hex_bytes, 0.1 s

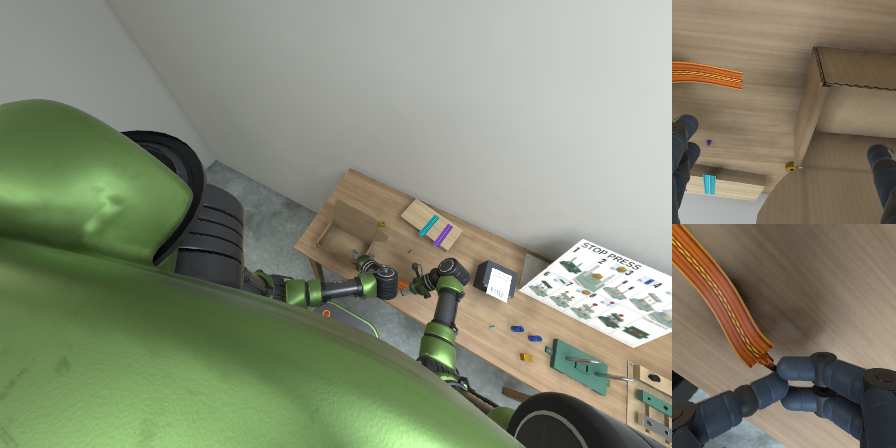R 313 947 155, 0 100 0, 96 0 29, 0, tips 0 -6 128, 12 4 130, -12 4 129. L 138 877 261, 23 88 41, -86 -1 50, 126, tips 0 75 145, 12 -74 147, -12 -74 146. Base. Camera 981, 0 90 44, 100 0 0

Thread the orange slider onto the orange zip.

790871863800800800FFF8008008008008008008008008007E26EB8168008937F4000800800800800800800800800800800800800
